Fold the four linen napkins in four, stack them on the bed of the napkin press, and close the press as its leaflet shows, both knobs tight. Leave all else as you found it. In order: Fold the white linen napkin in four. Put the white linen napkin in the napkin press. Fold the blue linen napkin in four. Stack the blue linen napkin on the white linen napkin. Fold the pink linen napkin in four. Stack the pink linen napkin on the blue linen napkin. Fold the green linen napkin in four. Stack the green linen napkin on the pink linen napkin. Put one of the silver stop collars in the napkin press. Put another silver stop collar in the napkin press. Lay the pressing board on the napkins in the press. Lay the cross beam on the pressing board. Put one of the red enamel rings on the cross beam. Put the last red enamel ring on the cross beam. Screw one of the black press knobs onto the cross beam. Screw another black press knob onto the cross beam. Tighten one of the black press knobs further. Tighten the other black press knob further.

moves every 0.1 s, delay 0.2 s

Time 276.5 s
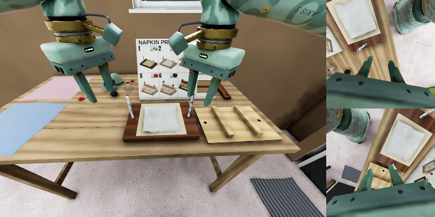C541 R522544312500600500435500576044e589506291 L457541313500600500451500413045e396505277 E497541

B502523500
B502529500
L500500499500501500500 B503535500
L499500499 B503541500
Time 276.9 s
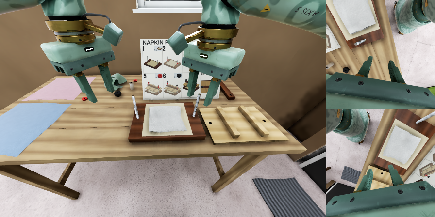C541 R522543312500600500435500576044e589506291 L457541313500600500451500413045e396505277 E497541

B504547500
B505552500
B505556500
B505560500
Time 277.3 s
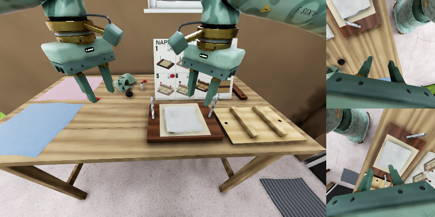C541 R522543312500600500435500576044e586506291 L457541313500600500451500413045e393505277 E497541

B505563500
B505565500
B506568499
B506570500
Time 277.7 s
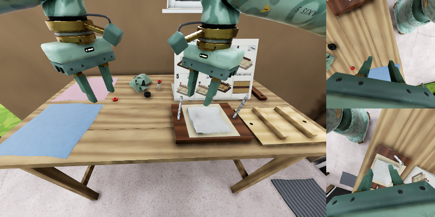C541 R522543312500600500435500576044e586506291 L457541313500600500451500413045e392505277 E497541

B506570500
B506570500
B506570500
B506569500
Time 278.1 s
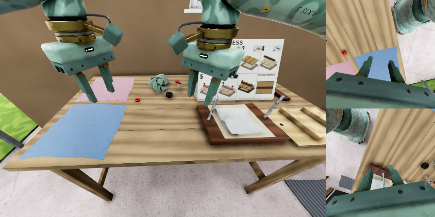C541 R522543312500600500435500576044e586506291 L457541313500600500451500413045e392505277 E497541

B506568500
B505565500
B505562500
B505558500
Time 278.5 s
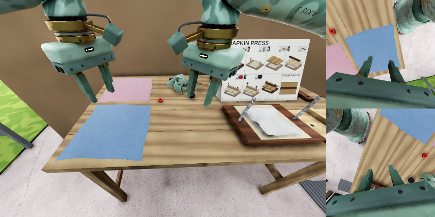C541 R522543312500600500435500576044e586506291 L457541313500600500451500413045e393505277 E497541

B505554500
B504551500
B504545500
B503539500
